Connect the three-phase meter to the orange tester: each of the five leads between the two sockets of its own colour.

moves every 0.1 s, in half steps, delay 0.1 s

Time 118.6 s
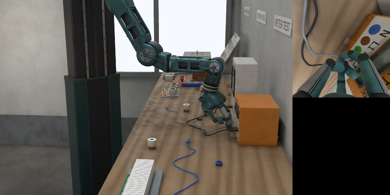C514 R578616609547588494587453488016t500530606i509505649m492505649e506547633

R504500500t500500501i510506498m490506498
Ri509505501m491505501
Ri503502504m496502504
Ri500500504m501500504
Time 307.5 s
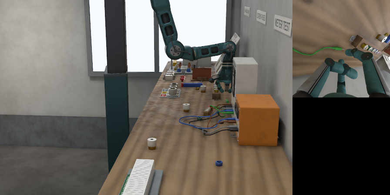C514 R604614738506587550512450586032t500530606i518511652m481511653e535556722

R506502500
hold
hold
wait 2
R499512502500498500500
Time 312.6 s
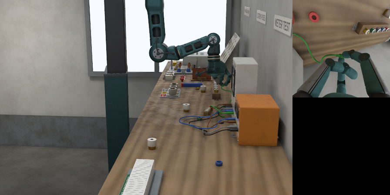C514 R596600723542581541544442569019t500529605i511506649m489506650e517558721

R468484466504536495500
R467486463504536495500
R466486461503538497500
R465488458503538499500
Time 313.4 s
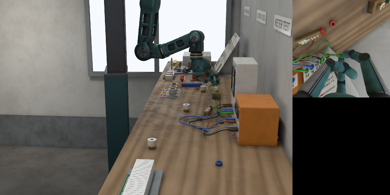C514 R581596704561578515572438533019t500529605i511506649m489506650e500557726

R450514441502538505500
R452520431501538507500
R454524421501536507500
R462528412502532505500
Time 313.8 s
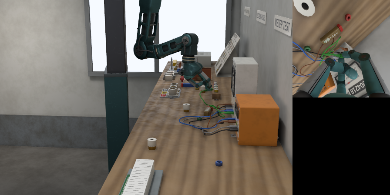C514 R570599690559581499580441510019t500529605i511506649m489506650e499556732

R469530404500528504500
R475532400501526507500
R478532399503522508500
R481524398505514509500
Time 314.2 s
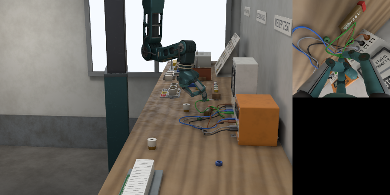C514 R563606668555583489582444492019t500529605i511506649m489506650e508558729

R484516395507508509500
R499510394506504507500
R517506397504500506500
R523502415
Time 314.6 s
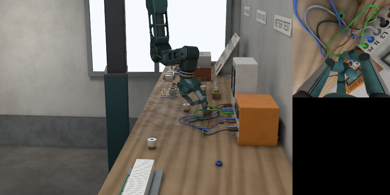C514 R562610645551586491584449485019t500529605i511506649m489506650e519557710

R523500438
R515500463
R508498480
R503498493
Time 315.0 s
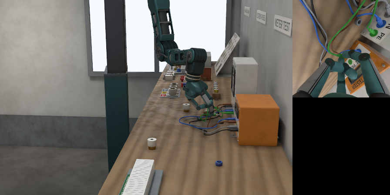C514 R566610633549587492585450485019t500529605i511506649m489506650e525554696

hold
hold
R502502490
R505502476
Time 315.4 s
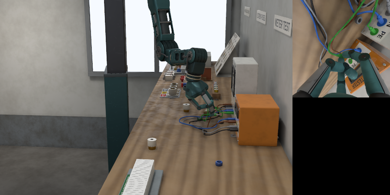C514 R566610632549587491585450485019t500529605i511506649m489506650e526553695

R508504464499498502500
R512506460
R516508459501498503500
R519512462501496503500
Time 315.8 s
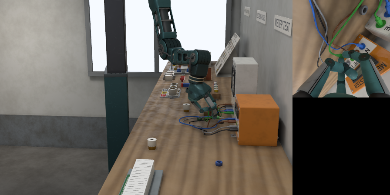C514 R568611624549587492586451486019t500529605i511506649m490506650e528551688

R525514469499496502500
R530514480499496502500
R527512487
R523510492499500502500
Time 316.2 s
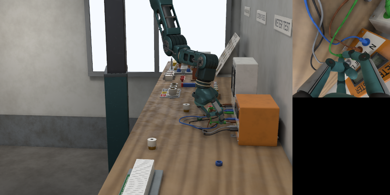C514 R574614619548588494587452488019t500529605i511506649m490506650e533545680

R515506495
R508502497
R503502499
hold
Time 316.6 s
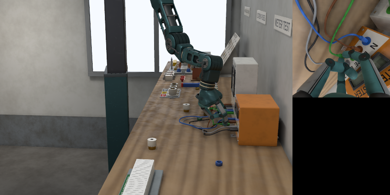C514 R577615618547588493587453488019t500529605i511506649m490506650e536543677

hold
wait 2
R502498501
R504498500501500498500
R507498499
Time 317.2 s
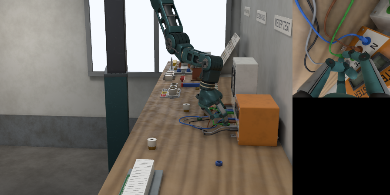C514 R577615618547588493587453488019t500529605i511506649m490506650e536543677

R507500499
R509500499
R509500499
R510498497
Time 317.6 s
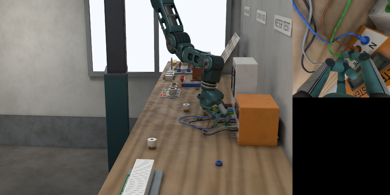C514 R578615617548588494587452488019t500529605i511506649m490506650e537542676

R509500499
R512500498
R512500496
R512498496
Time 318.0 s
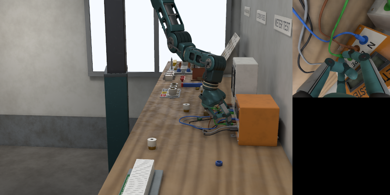C514 R580615617548588494587452488019t500529605i511506649m489506650e538541676

R512498496
R510500497
hold
hold
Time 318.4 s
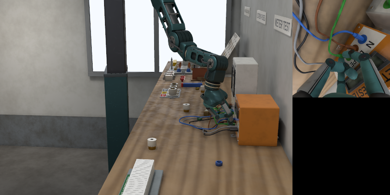C514 R582615617547588494587452488019t500529605i511506649m489506650e539540675

Ri498499496m502499496
Rt500501501i510506498m490506498
hold
Ri510506499m489507500
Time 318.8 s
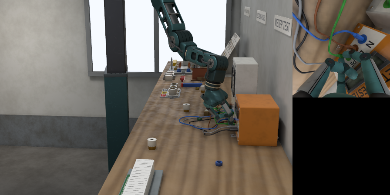C514 R582615617548588493587452488021t500529606i512507647m488507647e539540675

Ri504502503m496502503
Ri499499504m501499504
Rt500500499i496497503m507496502
Ri497498503m510494502
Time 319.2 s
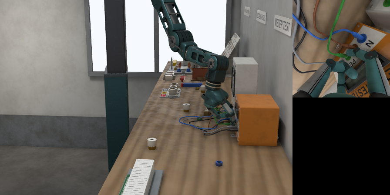C514 R583615617548588493587452488035t500530606i521512649m480512650e540540675

Rm503498502
Rm499501501
Rt500500501m497502501
Ri499499500
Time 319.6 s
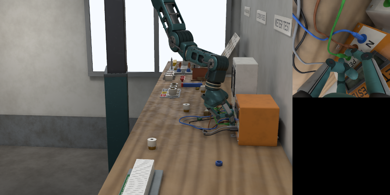C514 R582615617548588494587452488028t500530605i518510652m485508652e539540675

R498500499
R488500502501500498500
R480500503500498496500
R477502504
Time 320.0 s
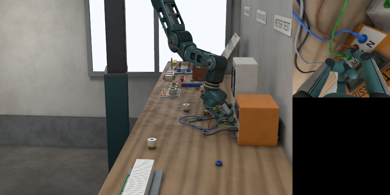C514 R581615617548587494586451488029t500530606i517510652m484509653e539541675

R481502503
R488500502
R496500500
hold
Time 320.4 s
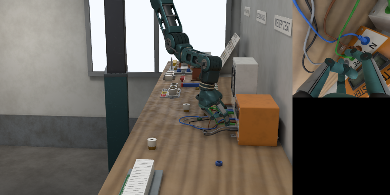C514 R577615617550587494586450489029t500530606i517510652m484509653e536543677

hold
hold
Ri491495500m509495500
Ri480488488m520488488
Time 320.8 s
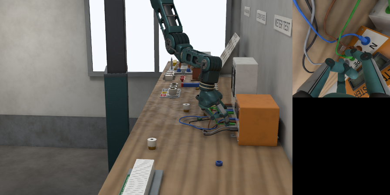C514 R577616618549587494586450489029t500530606i517510652m484509653e536543677

Ri480488487m520488487
Ri481489486m518489486
Ri481489485m519489485
hold
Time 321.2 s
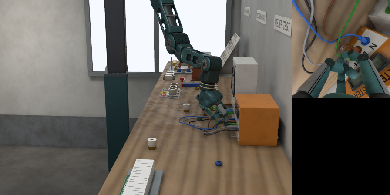C514 R578616618549587494586450489016t500530606i509505649m492505650e536543677

hold
Rt500500499
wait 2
R509502499
R520502497
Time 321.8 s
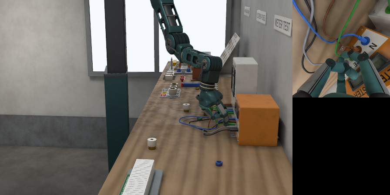C514 R578616618549587494586450489016t500530605i509505649m492505649e536543677

R535500494
R546498493t500500501
R543498494
R546498493
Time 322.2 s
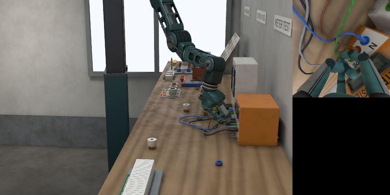C514 R580616617548588494587452488016t500530606i508505648m492505648e539540675

Rt500500499
R542498493
R527498496
R512498496
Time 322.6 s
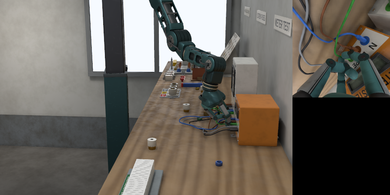C514 R580616617548588494587452488016t500530605i508505648m492505648e539540674

R504498500
R498498499
R497498501499500497500t500500502
Rt500500501
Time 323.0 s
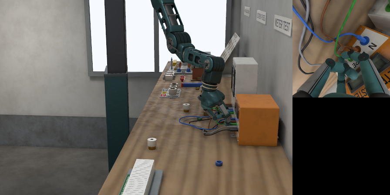C514 R580616618549587494586451489016t500530605i508505648m492505648e537542676

R498500499
hold
hold
Rt500499499
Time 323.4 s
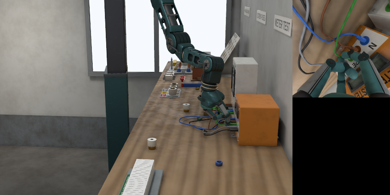C514 R579616617550587494586450489016t500530606i509505648m492505649e537542676

Ri498499496m502499496
Ri510506499m490506499
R499500502
Rt500501501i510506498m490506498
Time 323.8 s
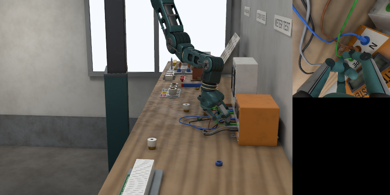C514 R579616617549587494586450489022t500529605i513507647m488507647e537542676

Ri507504502m492504502
Ri503501504m497502504
Ri498499504m501499504
Ri495497503m503498503
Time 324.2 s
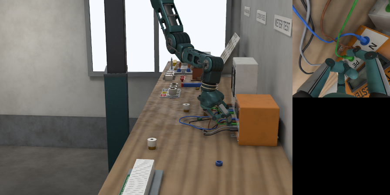C514 R579616617549587493586450489035t500530606i521512649m480512649e537542677

Ri492495502m505497503
Ri499499502m500500502
Ri502501501
hold
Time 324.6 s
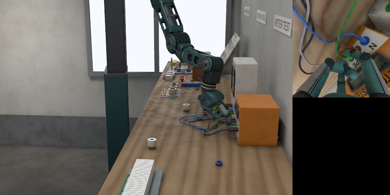C514 R579616618549587493586450489028t500530606i516509652m483510653e537542677

Rm497502499
R498496499i504502500m496502499
R494478500i505503500m495503499
R484456502i502501500m498501500
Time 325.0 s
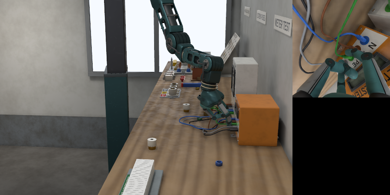C514 R579615617549587493586450489033t500530606i519511652m480511651e537542677

R465442506494500498500i499500500m501499501
R446436511489500496500
R432436514488500493500m502499501
R426440513486500492500
